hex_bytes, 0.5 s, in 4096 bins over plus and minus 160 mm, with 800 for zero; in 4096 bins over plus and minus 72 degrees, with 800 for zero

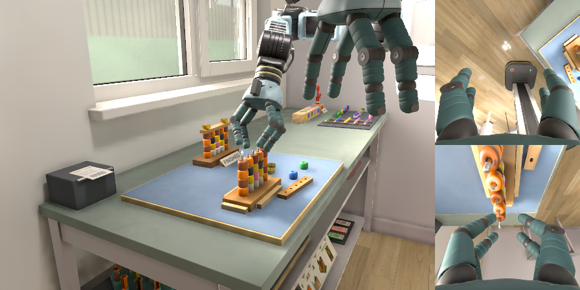R 72 182 694, -26 89 -38, 83 0 -56, 34, tips 19 -25 131, 19 25 131, -19 24 131, -19 -25 131. L 153 48 387, 0 100 0, -23 0 97, 112, tips 19 66 131, 19 -66 131, -19 -66 131, -19 66 131. Base. Camera 337, -1 26 97, 100 4 0

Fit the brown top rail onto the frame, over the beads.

CB59EE808814A0086DB278008008008008008008008008008008008007FC8017FE800800800000800800800800800800800800800800800800800800800
